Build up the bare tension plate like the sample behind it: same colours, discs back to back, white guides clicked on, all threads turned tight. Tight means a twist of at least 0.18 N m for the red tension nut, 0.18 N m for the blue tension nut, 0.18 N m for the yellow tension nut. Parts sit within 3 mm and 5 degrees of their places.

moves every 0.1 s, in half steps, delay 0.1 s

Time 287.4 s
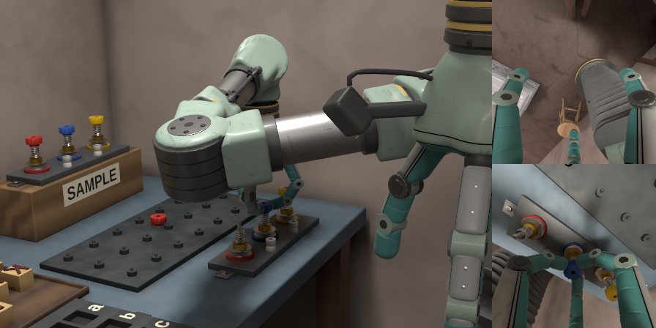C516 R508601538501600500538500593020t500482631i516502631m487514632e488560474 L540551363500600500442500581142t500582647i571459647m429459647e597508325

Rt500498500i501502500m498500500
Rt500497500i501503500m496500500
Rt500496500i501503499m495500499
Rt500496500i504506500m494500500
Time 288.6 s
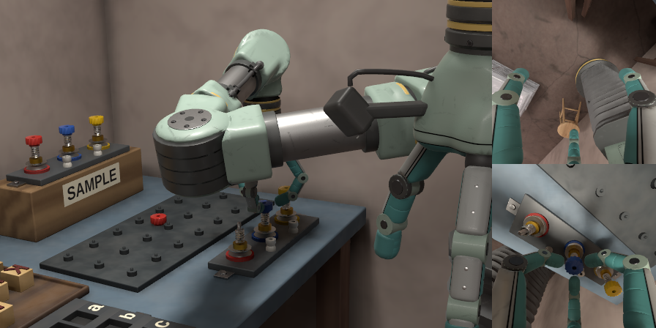C516 R508598538501600500532500595034t500475633i522513633m478513632e487556474 L540551363500600500442500581142t500582647i571459647m429459647e597508325

R440456528500402500500e496424497
R420474537500390500500
R406490541500384500500
R398498543500382500500
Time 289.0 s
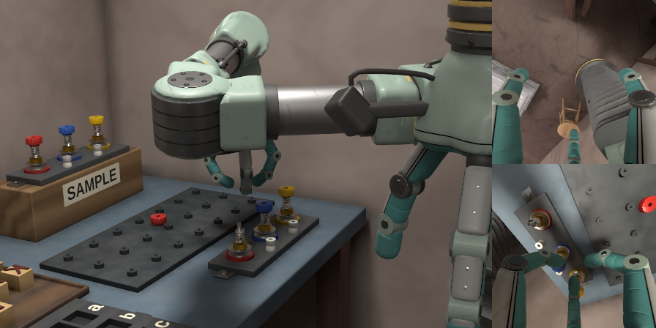C516 R497593543501600500475500597034t500475633i522513633m478513633e487545475 L540551363500600500442500581142t500582647i571459647m429459647e597508325

R398500543499380503500
R398500543499380503500
R398500543499380503500
R398502543501382502500e502468546
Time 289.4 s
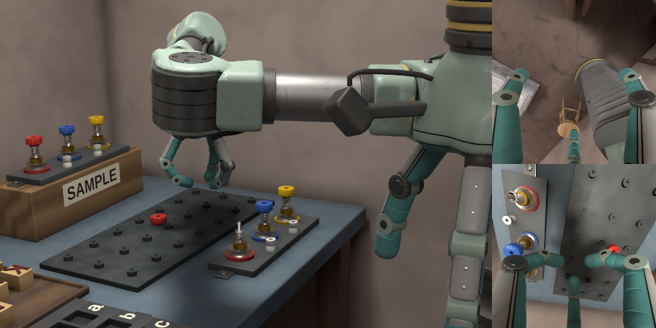C516 R480593550501600500421501561034t500475633i522513633m478513633e486540481 L540551363500600500442500581142t500582647i571459647m429459647e597508325

R402510542501382502500
R409520538501388502500
R436530528501412502500
R465536515501440502500
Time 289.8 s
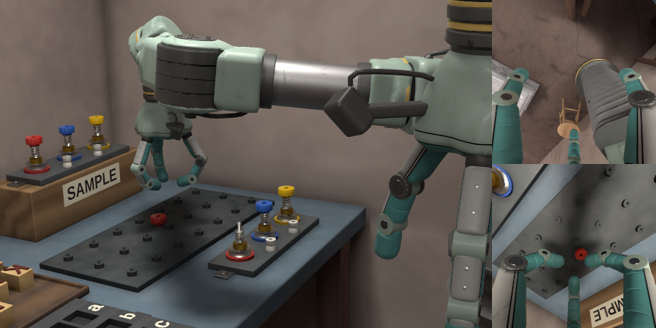C516 R466596556501600500401501510034t500475633i522513633m478513633e487536488 L540551363500600500442500581142t500582647i571459647m429459647e597508325

R487530505501466502500
R498520501
hold
hold
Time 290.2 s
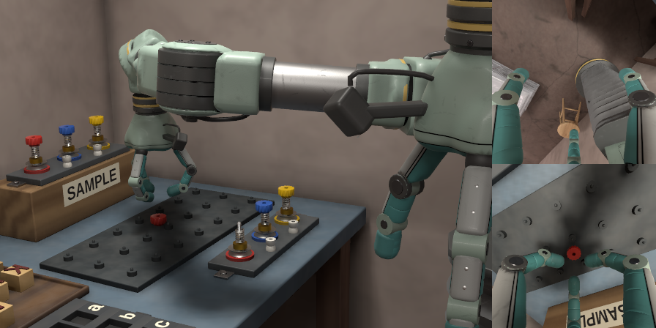C516 R463601557500600501401501490034t500475633i522513633m478513633e487538491 L540551363500600500442500581142t500582647i571459647m429459647e597508325

hold
hold
hold
R503508501
R503520501
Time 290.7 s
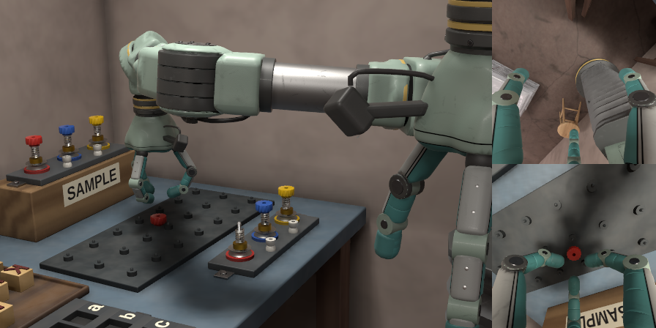C516 R463601557500600501401500490034t500475633i522513633m478513633e487538491 L540551363500600500442500581142t500582647i571459647m429459647e597508325

R503540501
R503552501
R502552499
R504542498
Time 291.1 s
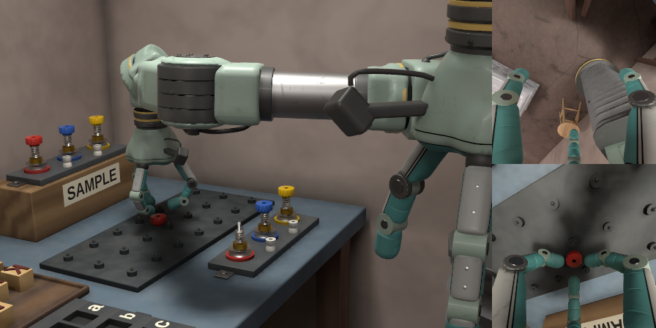C516 R463609558500600501401500490034t500475633i522513633m478513633e487544492 L540551363500600500442500581142t500582647i571459647m429459647e597508325

R504526498
hold
hold
hold
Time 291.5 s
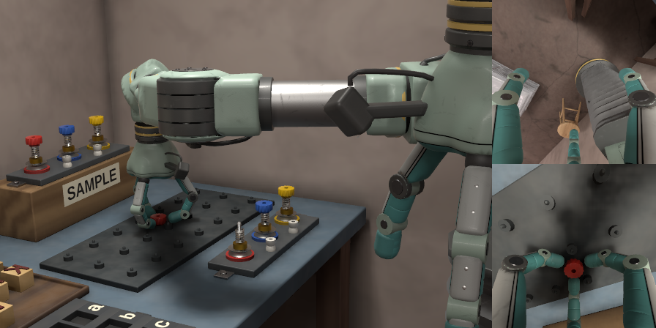C516 R463613557500600501401500490034t500475633i522513633m478513633e487547491 L540551363500600500442500581142t500582647i571459647m429459647e597508325

R503496501
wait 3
Rt500505500i496497500m504497500
hold
Rt500504500i495497500m504498500
Rt500503500i495498500m505498500
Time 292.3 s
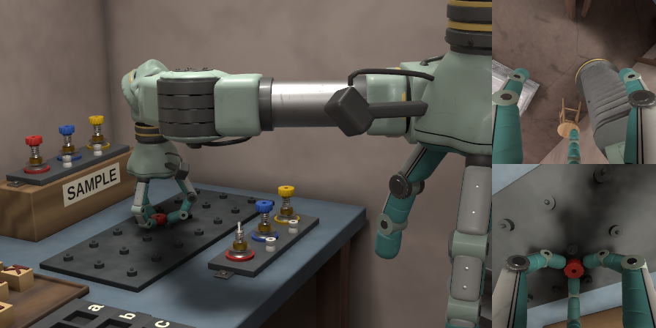C516 R463613558500600501401500490028t500479633i520511633m481511633e487547491 L540551363500600500442500581142t500582647i571459647m429459647e597508325

Rt500501499i496498498m504498498
Rt500507495i488494492m512493492
Rt500513491i481490485m518489485
Rt500514490i480489483m520489483
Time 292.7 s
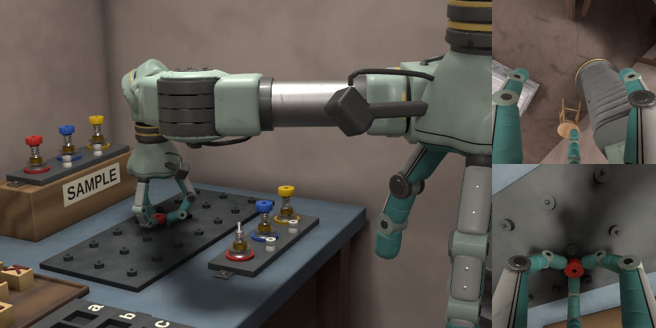C516 R463613558500600501401500490022t500481632i517509632m484509632e487547491 L540551363500600500442500581142t500582647i571459647m429459647e597508325

R502490499i481489485m519489485
R502478499
R504454498498498501500i481490486
R505426497498494501500
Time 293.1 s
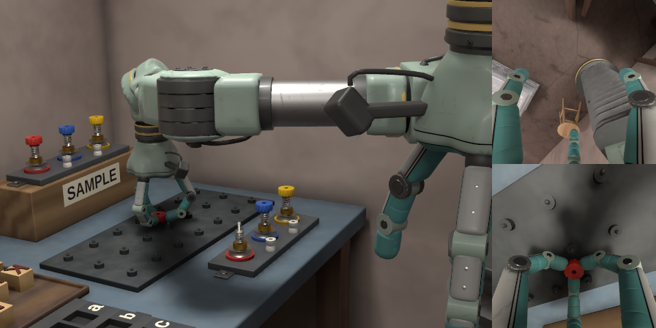C516 R463612558500600501401500490021t500482631i517508631m484509631e487546491 L540551363500600500442500581142t500582647i571459647m429459647e597508325

R517404484501486502500
R534392466500480500500e508408455
R556408440500476500500e510410426
R578438417500472500500e514422404
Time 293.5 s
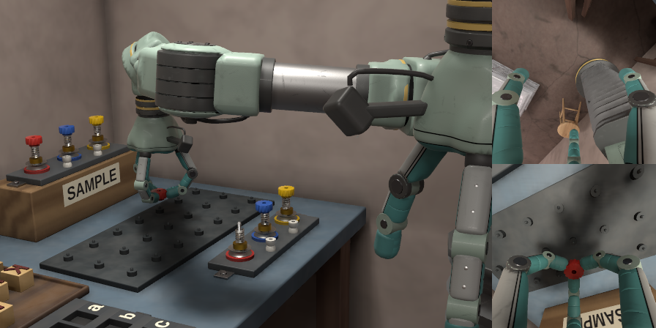C516 R465599556500600501401500484021t500482631i516509631m484509631e487536489 L540551363500600500442500581142t500582647i571459647m429459647e597508325

R594468401500472500500
R603486392499472498500
R607494390499472498500
R607498390499470498500
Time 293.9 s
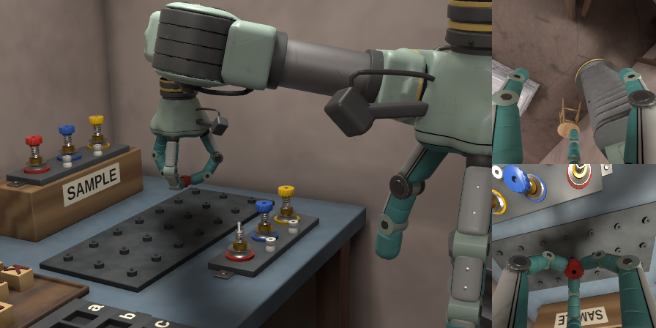C516 R478592541499600501405499469021t500482631i516509631m484509631e490525473 L540551363500600500442500581142t500582647i571459647m429459647e597508325

R601502396499472498500
R590508406499476498500e535478409
R570514428499482498500
R546522455499488498500
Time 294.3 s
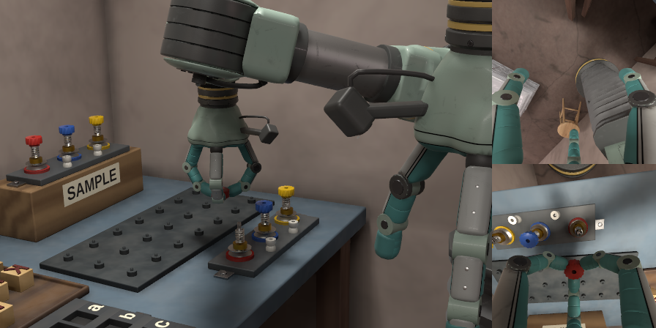C516 R493592525499600501411499455021t500482631i516509631m484509631e495520456 L540551363500600500442500581142t500582647i571459647m429459647e597508325

R524524478
R511520492m518488487
R504512498
hold
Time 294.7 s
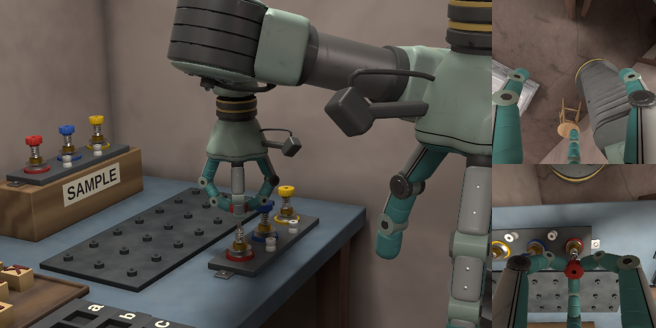C516 R499596519500600500413500450021t500482631i516509631m484509631e496521451 L540551363500600500442500581142t500582647i571459647m429459647e597508325

hold
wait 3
R503498501
R503500501
R503504501
